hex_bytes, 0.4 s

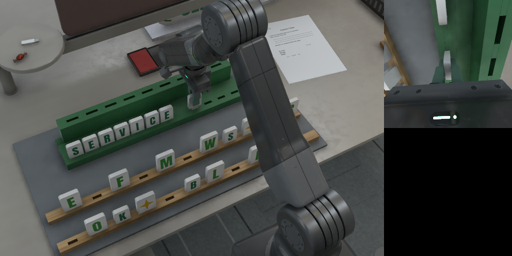R 6 1146 1020, 0 100 0, -46 0 89, 11. Base. Camera 1223, 0 78 62, 100 0 0

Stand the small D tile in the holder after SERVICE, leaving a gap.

8037FF87A800800800FFF800800800
